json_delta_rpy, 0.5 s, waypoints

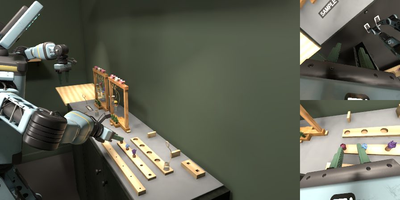R 467 -280 82, 80 20 -56, 23 -97 -1, 38. L 348 362 236, -1 -1 -100, -76 -65 2, 51. Base. Camera 107 -1226 602, 47 83 -31, 87 -49 1

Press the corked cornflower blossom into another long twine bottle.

{"right": {"position": {"x": -9.0, "y": -46.0, "z": -10.3}, "rotation": {"roll": -0.5, "pitch": 0.0, "yaw": 0.5}}, "left": {"position": {"x": 0.1, "y": 0.2, "z": -0.1}}, "base": {"forward": 0.2, "left": 0.0, "turn_left": 0.0}}
